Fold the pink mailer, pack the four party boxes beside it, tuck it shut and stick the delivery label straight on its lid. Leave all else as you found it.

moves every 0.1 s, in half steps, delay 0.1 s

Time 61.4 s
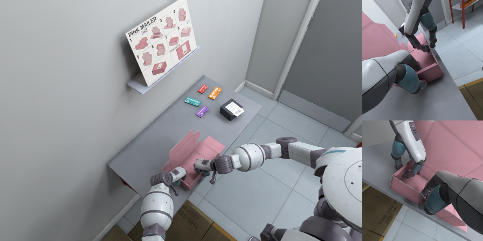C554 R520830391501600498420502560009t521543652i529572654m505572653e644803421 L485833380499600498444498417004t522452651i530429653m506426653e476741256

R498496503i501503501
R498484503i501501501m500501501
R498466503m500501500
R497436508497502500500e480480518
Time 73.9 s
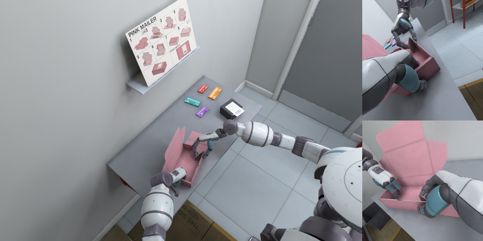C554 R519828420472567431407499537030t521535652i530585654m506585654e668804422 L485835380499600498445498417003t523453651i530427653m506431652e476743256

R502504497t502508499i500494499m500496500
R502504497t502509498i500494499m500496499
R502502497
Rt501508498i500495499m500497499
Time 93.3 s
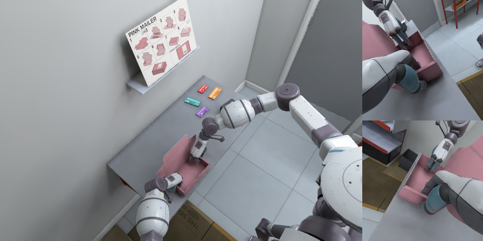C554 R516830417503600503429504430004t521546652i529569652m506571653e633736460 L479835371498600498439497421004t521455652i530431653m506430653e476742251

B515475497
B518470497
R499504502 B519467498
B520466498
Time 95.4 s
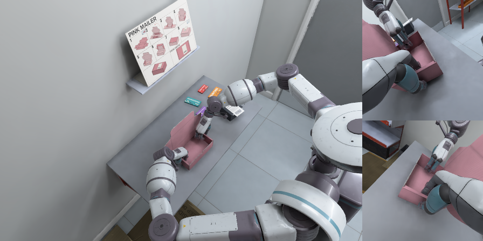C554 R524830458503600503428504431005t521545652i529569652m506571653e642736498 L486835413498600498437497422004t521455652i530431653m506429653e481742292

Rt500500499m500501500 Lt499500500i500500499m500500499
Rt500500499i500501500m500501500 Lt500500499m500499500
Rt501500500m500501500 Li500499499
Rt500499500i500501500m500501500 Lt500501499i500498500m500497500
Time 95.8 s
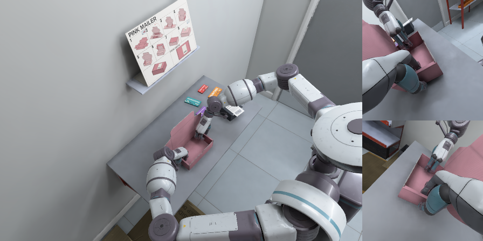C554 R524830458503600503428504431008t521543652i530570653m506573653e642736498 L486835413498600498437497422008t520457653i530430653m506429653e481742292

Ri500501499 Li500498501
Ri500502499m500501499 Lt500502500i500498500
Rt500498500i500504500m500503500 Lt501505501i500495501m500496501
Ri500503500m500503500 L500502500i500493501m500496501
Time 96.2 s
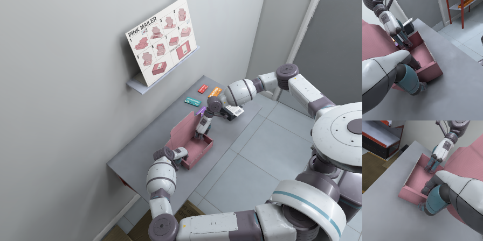C554 R524830458503600503428504431010t521542652i530572652m506574653e642736498 L486835413498600498437497422011t520458652i530428653m506426653e481742292

Rt500496500i500503501m500503500 Lt501504501m500496501
Rt500496501i500503502m500503501 Li500495502
Ri500503502 Li500495501
R500496500t501498501i500503501 L500498500m500499500
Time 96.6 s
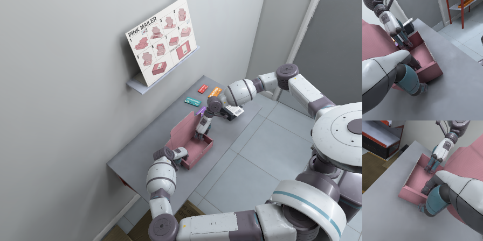C554 R524831458503600503428504431018t521539652i530576653m505578653e642736498 L486835413498600498437497422021t521463653i530423654m505422654e481742292

R502470501498500503500 L500458500501496498500i500494501
R502440504495502507500m500501500 L498410499505492496500
R502420504 L498392499i500501500
R504424498 L501414496i500503500
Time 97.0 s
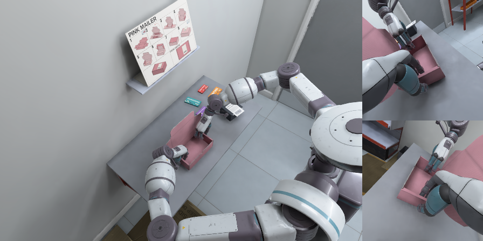C554 R524824459501600501427501432022t521536653i530579654m505579654e645734499 L486825414499600500439499421024t521464653i530418655m505421654e480738289

R507454505498500499500 L496452492
R506482512 L488482489
R510506514 L487504491
R508512513 L489512492
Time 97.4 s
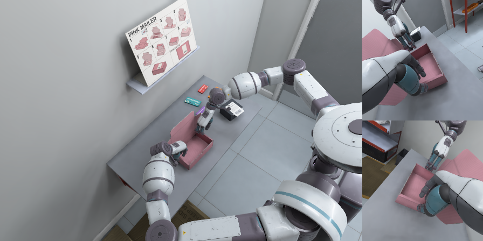C554 R526813459500600500427500432023t521536653i530579654m505580654e648729500 L486813412499600500440500420023t521464653i530420655m505421654e480733285

R507520507 L496522492
R502524501 L498526496
R498526499 L500526500
R497524500 L500526500m500499501
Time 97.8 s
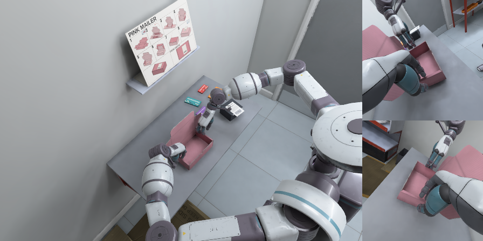C554 R527817461500600500427500432023t521536653i530579654m505580654e649731500 L484817410500600500440500420023t521464653i530420655m506421653e480735285

R500518500 L498526499
Rm500502502 Lm500496504
hold
Rm500503503 L496520495m500495505
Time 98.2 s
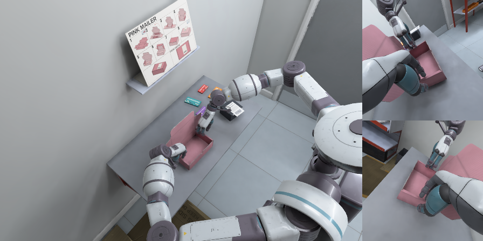C554 R527819461499600500427499432022t521536653i530579654m505578652e649732499 L485818411500600502440501420021t521464653i530420655m506424651e481735285

Rm501504504 Lm500494506
hold
R502514504m500505505 Lm500492507
R502520504 L495524494m500491507
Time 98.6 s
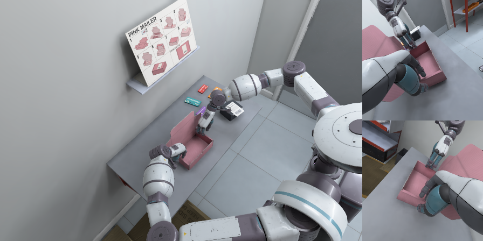C554 R526819461499600500427499432022t521536653i530579654m506577653e649732500 L485818411500600502440501420021t521464653i530420655m506424652e481736285

R500526503m500506505 L495526494
R502528504m500507505 L495528494m500490506
Rm500508505 L496530495494500498500m500490506
Rm500509505 Lm500489506
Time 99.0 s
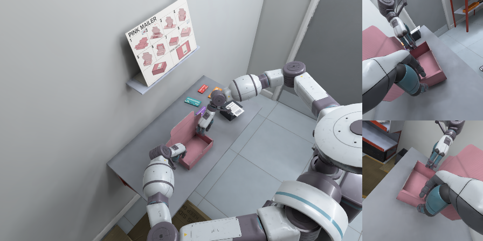C554 R526819461498600500427498432021t521536653i530579654m506576653e649733499 L484817411499600503440502420022t521464653i530420655m506423653e481736285

Rm500510506
Lm499488507
R502526504m500511506 Lm499487507
R502522504t500499500i500501500m500513506 L495526497t500501500i500499500m499485507
R502488504 L493494495494498498500
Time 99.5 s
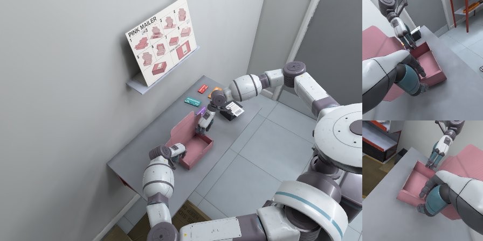C554 R526819461498600500427498432022t521536653i530579654m506577653e649733499 L484817411500600503440502420022t521464653i530420655m506423653e481736284

R505450506498500496500t500498500i500502500m499515506e511466508 L490458493495494494500m500484507e496472488
R523430519486506512500t500497500i500503500m499513504 L482438487502480480500e504476466
R554432535475514529500t500499500i500501500m500496497 L473432479510464465500m500505497e513490443
R572456548472522537500t500496500i500504500m500494496 L472448466513456458500m500510495
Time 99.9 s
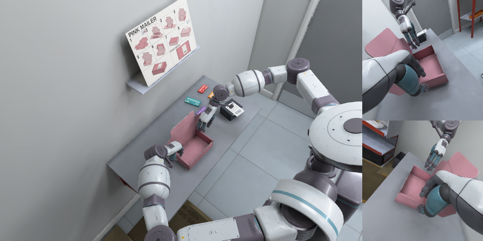C554 R529808464492599494425490435033t521534653i530582654m505593659e656729501 L481808409510599504449509414031t521465653i530419655m506407660e480732280

R566466556472528539500t500499500i500501500m500492496 L472456466515454454500m500510495
R548464563478532538500t500496500i500504500m500500498 L465456470515454454500t500501500i500499500
R542472566484536533500t500498500i500502500m500500499 L465464470515454454500
R536476567489538529500t500495500i500505500m500504500 L469468478516454453500
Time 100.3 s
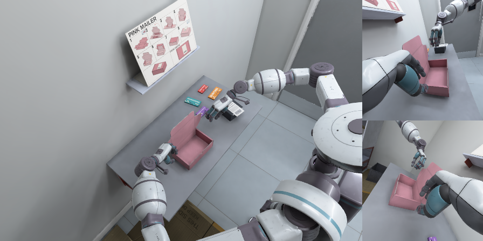C554 R541799475462591483421459455034t521531653i530585654m506586654e687735498 L476796403537590522486529405026t521465653i530419655m506418655e485734265

R535478568493540527500t500498500i500501500m500501500 L474470484516454453500t500501500i500499500m500499500
R531482571495542521500t500496500i500504500m500504500 L480472493515452454500
R527486573500542514500t500499500i500501500m500501500 L486474500514454456500t500501500i500499500
R516492560501534508500t500496500i500504500m500504500 L488484504511462464500m500499500
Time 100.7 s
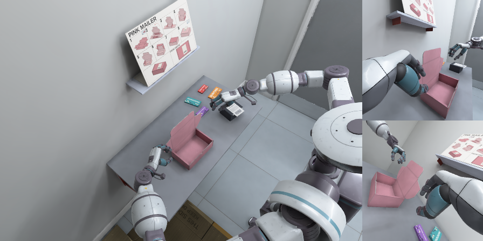C554 R547793488445583492420444478040t521528653i530588654m505588654e706736493 L472788401551574544524536410028t521466653i530418655m506418655e490736253

R509500543502526504500t500494500i500505500m500505500 L489492505510472472500
R505502535502520501500 L490494503509476477500
R505500535502518501500 L495494504508478479500
R506500533503518500500m500502500 L497494505507480480500t500501500
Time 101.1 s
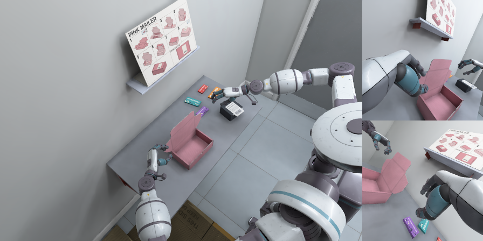C554 R549791501441581506419441495051t521522653i530594654m505594654e710730492 L470783403554557562554533423029t521466653i530417655m506417655e493738247

R507502532502518497500t501497500i500503500m500503500 L500494507507482483500
R505502535501518496500 L499494509507482483500
R504506537502516494500e488468506 L499496509505480482500
R503506534502514494500e492478504 L499496509505480482500
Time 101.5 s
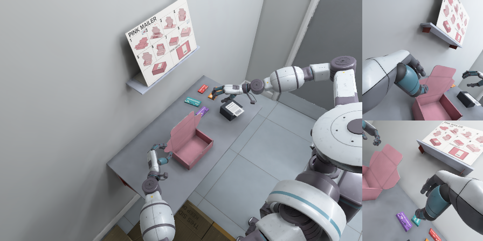C554 R551791508443581514418442505057t522519653i530596654m505597655e709721494 L469781405552546572568529433030t521467653i530417655m506417655e495741245

R504506537502516494500t500498500i500502500m500502500e487480505 L499496512507478480500
R502506546502520490500e483476507 L505496518509476477500
R501506554502522487500t500498500e477476508 L506494523510472472500
R499510558500522486500t500498500i500502500m500502500 L508496527511470471500
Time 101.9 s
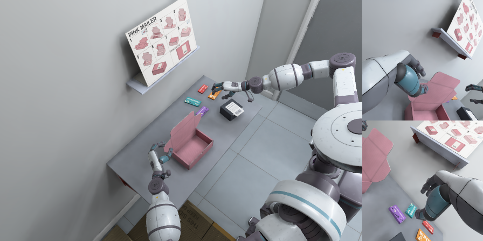C554 R552792516449584521417446514060t521518653i530598654m505598655e706717495 L469779408546536581581521445030t521467653i530417655m506417655e498746243

R498514562499522484500t500497500i500503500m500503500 L508496530512468469500e536598511
R499516565497522481500t500499500i499500500m501500500 L510498531510466468500e543610518
R496520575493522475500t500497500i499503500m500503500 L507498522506474477500e535582517
R494524586491524471500t500499500i500501500m501500500e421444515 L503498510504488491500e518540510
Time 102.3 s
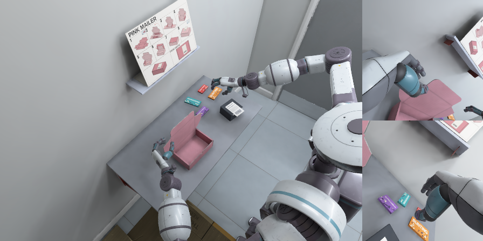C554 R553795532466590526414458530064t521516653i530600654m506600655e699710497 L471777415531519593595502468030t521467653i530417655m506417655e504764245

R492528585486522471500t500496500i500504500m500504500e413446512
R493532576482518473500t500495500i500504500m500505500
R493522573482514477500t500499500i500501500m500501500
R495514560483512483500t500497500i500503500m500503500e406438495
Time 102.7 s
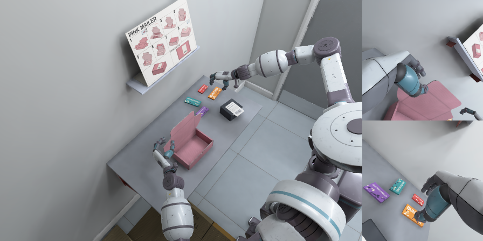C554 R553801549487597518414480546073t521511653i530604654m506605654e680697500 L470777416529518594596500471030t521467653i530417655m506417655e506769246

R497512547485510487500t500496500i500504500m500503500e438480498
R499516540485510490500t500496500m500504500e457508502
R499514540484510491500e471524504 L502500501
R499512540483508493500e481538506
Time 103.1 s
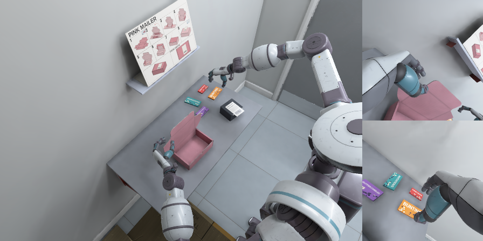C554 R553804559497600507416494554079t521508653i530608654m506608654e665690500 L470777416529518594596500471030t521467653i530417655m506417655e506769246

R499512526489504495500e489532505
hold
R499498502500500500500
hold
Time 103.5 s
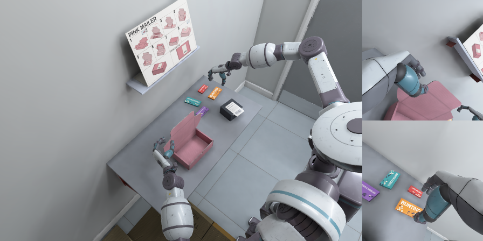C554 R553806563500600500418500557080t521508653i530608654m506608654e662696501 L470777416529518594596500471030t521467653i530417655m506417655e506769246

hold
hold
hold
L500500500
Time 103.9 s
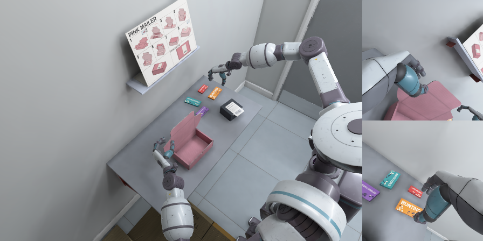C554 R553806563500600500418500557080t521508653i530608654m506608654e662696501 L470777416529518594596500471030t521467653i530417655m506417655e506769246

R501500498 L501498498
R502500497
hold
L500500500
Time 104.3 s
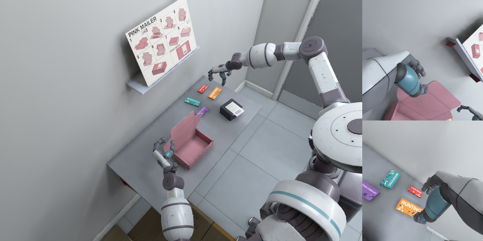C554 R553806563500600500418500557080t521508653i530608654m506608654e662696501 L470776416529518594596500471030t521467653i530417655m506417655e506768246

hold
R497512500
R493546503e498548506
R490576503500498500500e499584509
R495590507e498590506
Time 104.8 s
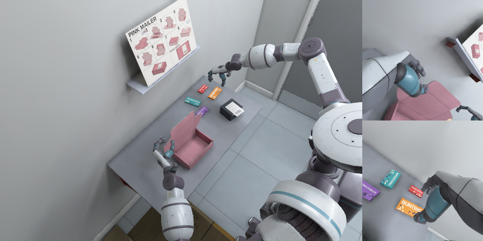C554 R552809563500600500417500556080t521508653i530608654m506608654e662700501 L470776415529518594596501471030t521467653i530417655m506417655e506768246

R494578508t500501500i500499500m500499500e497578500
R498572503e498572499
R498564499m499500500e494558498
R501560498m500499500e488540496
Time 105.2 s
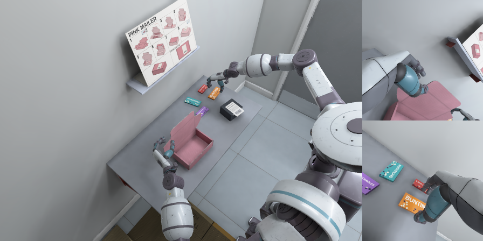C554 R551827564501600499417501556079t521508653i530608654m506608655e661718502 L470776416529518594596500471030t521467653i530417655m506417655e506768246

R498548499t500501500i500499500e486528495
R500530500e492516497
Rm500499500e497506500
hold
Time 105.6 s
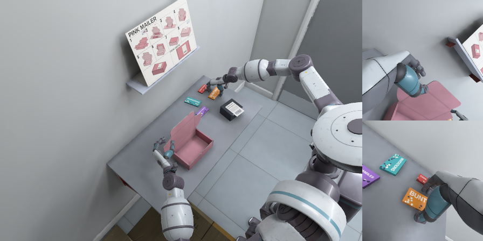C554 R551837564500600500417501556078t521509653i530607654m506607654e658724501 L470776416529518594596500471030t521467653i530417655m506417655e506768246

Rt500503500i500497500m500498500
Rt500505500i500494500m500495500
Rt500505500m500495500
Rt500505500i500495500m500495500
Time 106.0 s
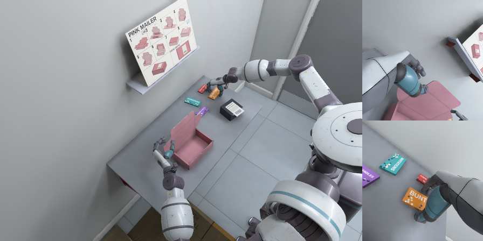C554 R552837564500600500417500556072t521511653i530604654m506604654e659724502 L470776416529518594596500471030t521467653i530417655m506417655e506768246

Rt500504500i500495500m500495500
Rt500504500i500495500m500495500
Rt500504500i500495500m500495500
Rt500504500i500495500m500495500
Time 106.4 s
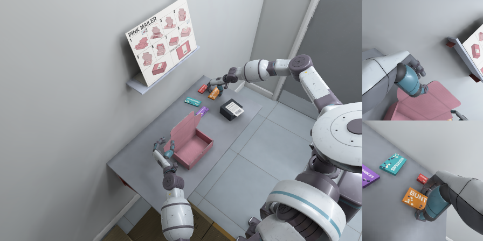C554 R551837564500600500417500556061t521516653i530597654m506598655e659724502 L470776416529518594596500471030t521467653i530417655m506417655e506768246

Rt500504500i500495500m500495500
Rt500504500i500495500m500495500
Rt500501500i501500500m500499500
Rt500506499i500498499m500499499
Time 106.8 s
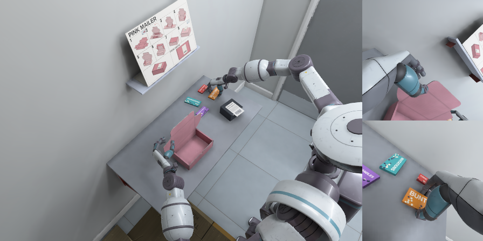C554 R551837564500600500417500556053t521519653i530592655m506592655e659724502 L470776416529518594596500471030t521467653i530417655m506417655e506768246

Rt501512499i500494499m500498499
Rt501515498i500492499m500496499
Ri500492499
Rt501514498i500490499m500494499
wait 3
R500446500
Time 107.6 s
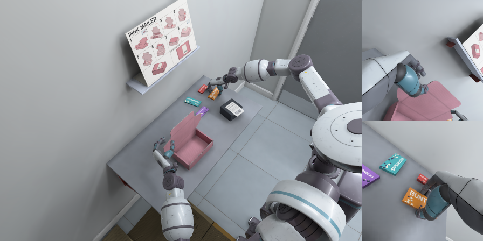C554 R551837564500600500417500556051t522521653i530592655m506592654e659724502 L470776416529518594596500471030t521467653i530417655m506417655e506768246

R501392498e535440505
R502362487e544424504
R504374463e549432500
R504396432e556440497
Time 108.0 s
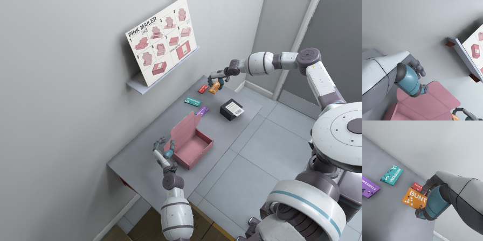C554 R551815562500600500417500556051t522521653i530592655m506592654e665714502 L470776416529518594596500471030t521467653i530417655m506417655e506768246

R502418399498502499500e557450496
R503454373498504499500e549468496
R505482357498506499500e539486496
R506500353498506499500e527498497
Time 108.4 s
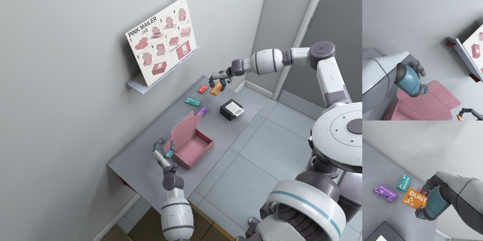C554 R552801539500600501418499558051t522521653i530592655m506592654e677704501 L470777416529518594596500471030t521467653i530417655m506417655e506769246

R504502351498506499500e514502498
R505508350e503506500
R502508350498504499500e489506502
R497508354498506499500e472506505
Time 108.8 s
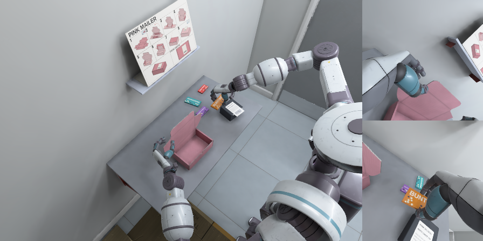C554 R552802507500600501421499561051t522521653i530592655m506592654e681704501 L470776416529518594596500471030t521467653i530417655m506417655e506768246

R489506358e452506506
R472508366497504498500e423506505
R452512376e397508501
R433514390498502499500e379508496
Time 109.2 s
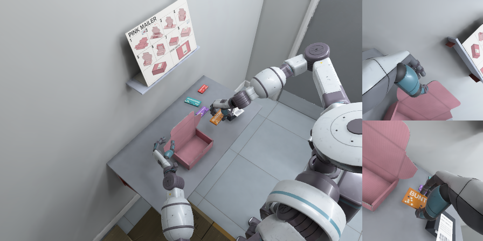C554 R548803477500600500423500564051t522521653i530592655m506592654e671706502 L471776416529518594596501471030t521467653i530417655m506417655e506769246

R421516401498502499500e369510489
R412514409e366512482
R412514414500502500500e367516473
R410512415500502500500e372516467
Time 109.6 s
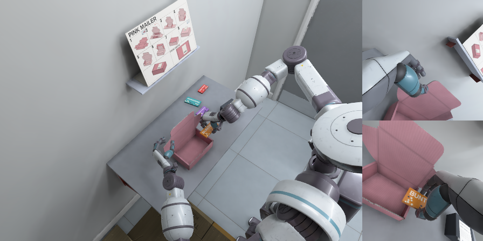C554 R532806459500600500424500565051t522521653i530592655m506592654e643708500 L470777416529518594596500471030t521467653i530417655m506417655e506769246

R410512415500502500500e376518457
R410514415e380520452
R416512421e394518450
R450510450
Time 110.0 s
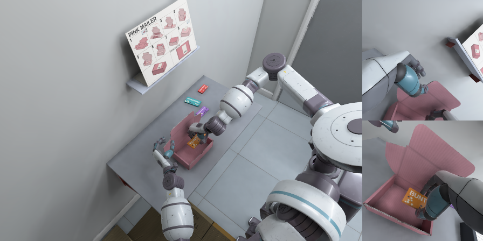C554 R510809439501600500425501566051t522521653i530592655m506592654e616712492 L470776416529518594596500471030t521467653i530417655m506417655e506768246

R481498485
hold
hold
hold
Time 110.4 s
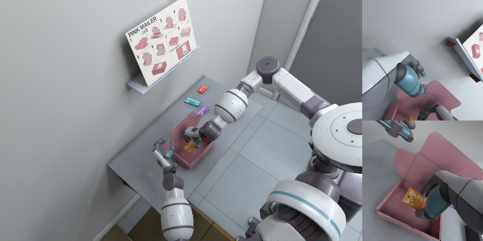C554 R506810435500600500425500566051t522521653i530592655m506592654e608714487 L471776416529518594596500471030t521467653i530417655m506417655e506768246

R498500499500502500500
R501524498
R504566498e493540495
R507594500e490554493
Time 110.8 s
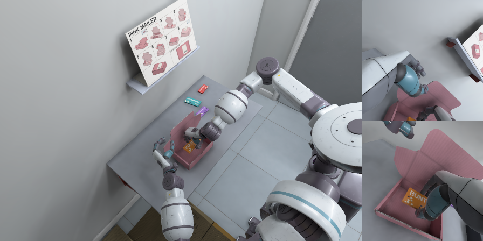C554 R506814434500600500426500567051t522521653i530592655m506592654e608715487 L470776415529518594596500471030t521467653i530417655m506417655e506768246

R504590501e493554493
R500576503e496546492
R500562500e496538492
R503544500t500507499i500495499m500497499e497528493
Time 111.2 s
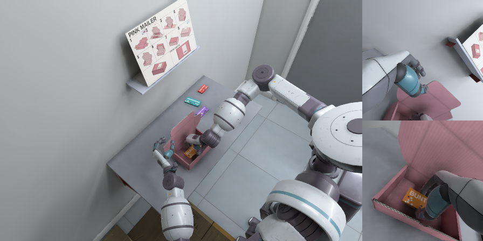C554 R507832435501600500426501567051t522521653i530592655m506592654e605726486 L470776416529518594596500471030t521467653i530417655m506417655e506768246

R501520498t501500500i500499500m500499500
Rt500499500i500501500m500501500
hold
Rt499500500i500501500m500502500
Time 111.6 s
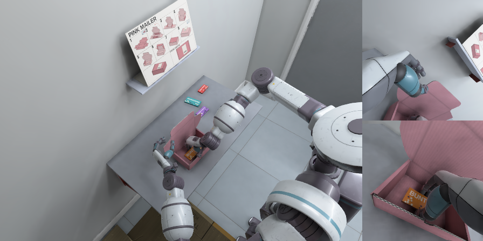C554 R507836435500600500426500567053t522519653i530592655m506593655e605730485 L470776416529518594596500471030t521467653i530417655m506417655e506768246

Ri500502500m500502500
Rt500496500i500506500m500505500
Rt500495500i500508500m500506500
Rt500496500i500508500
Rt499500500i500504500m500503500
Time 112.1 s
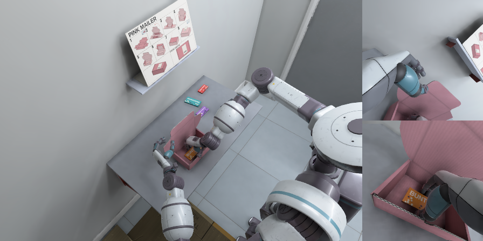C554 R507836435500600500426500567064t522515653i530600655m506599654e605730485 L470776416529518594596500471030t521467653i530417655m506417655e506768246

Rt500502500i500499500
hold
Rm500501500
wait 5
R500498500
hold
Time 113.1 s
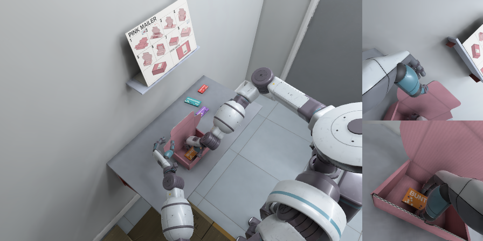C554 R507836435500600500426500567064t521516653i530600655m506600654e605730485 L470776416529518594596500471030t521467653i530417655m506417655e506768246

Rm500499500
hold
R500492500
R500448500e506468509
R503400500e511438515
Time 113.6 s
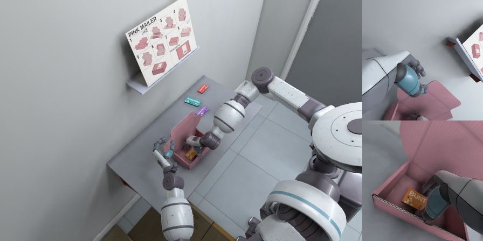C554 R507834434500600500426500567063t521516653i530600655m506600654e605729485 L470777416529518594596500471030t521467653i530417655m506417655e506768246

R509378504e521422519
R524384514500504500500t500499500i500501500m500501500e534426521
R553414547498510499500e565442533
R581446579500516497500t500498500m500502500e594462544
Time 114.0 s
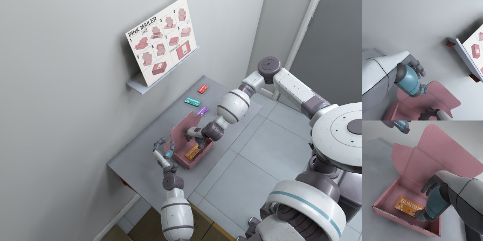C554 R510809437499600500427499569064t521516653i530600655m506600654e610715489 L470776415529517594596500471030t521467653i530417655m506417655e506768246

R600476597500522497500i500501500e612480546
R604488602498524499500i500501500e622488542
R604492607501524498500t500499500i500502500m500501500e627490535
R598494608501524498500t500498500m500501500e621492526
